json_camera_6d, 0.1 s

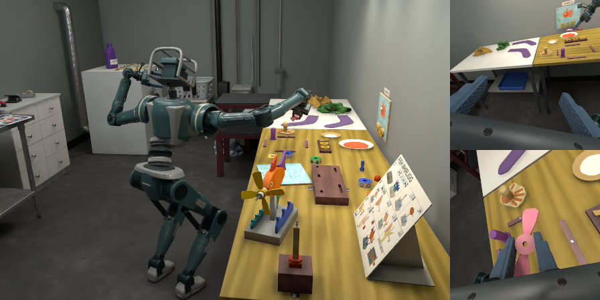R 404 -191 2225, -1 45 89, 92 35 -17, 27. L -397 -434 2479, 96 20 20, 0 70 -71, 110. Base. Camera 709, -3 -95 -32
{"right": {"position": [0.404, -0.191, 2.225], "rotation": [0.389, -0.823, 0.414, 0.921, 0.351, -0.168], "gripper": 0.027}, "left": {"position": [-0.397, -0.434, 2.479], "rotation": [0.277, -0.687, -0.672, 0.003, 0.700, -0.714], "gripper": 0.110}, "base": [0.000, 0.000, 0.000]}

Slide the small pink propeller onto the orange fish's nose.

{"right": {"position": [0.399, -0.239, 2.212], "rotation": [0.520, -0.787, 0.332, 0.854, 0.486, -0.186], "gripper": 0.000}, "left": {"position": [-0.398, -0.434, 2.480], "rotation": [0.277, -0.687, -0.672, 0.003, 0.700, -0.714], "gripper": 0.110}, "base": [0.000, 0.000, 0.000]}
